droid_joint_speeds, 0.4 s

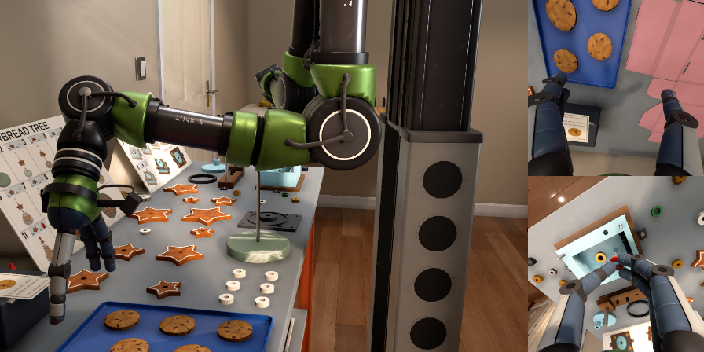R joints 77 3 94 -27 -67 -136, 135 -676 968, 0 0 -100, 47 88 0, 2, tips 0 -9 145, 12 10 146, -12 11 146. L joints 3 -9 109 -40 -94 -102, 409 310 983, 0 0 -100, 5 100 0, 126, tips 0 75 145, 12 -74 147, -12 -74 147. Torso joints 816. Base. Camera 151 960 1302, 2 -97 -25, -100 -2 1

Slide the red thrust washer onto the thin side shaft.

[0.01, 0.00, -0.01, 0.02, 0.02, -0.02, 1.00, 0.000, 0.000, 0.000, 0.000, 0.000, 0.000, 0.000, 0.000, 0.000, 0.00, 0.00, 0.00, 0.00, 0.00, 0.00, 0.00, 0.000, 0.000, 0.000, 0.000, 0.000, 0.000, 0.000, 0.000, 0.000, 0.000, 0.000, 0.000, 0.000]
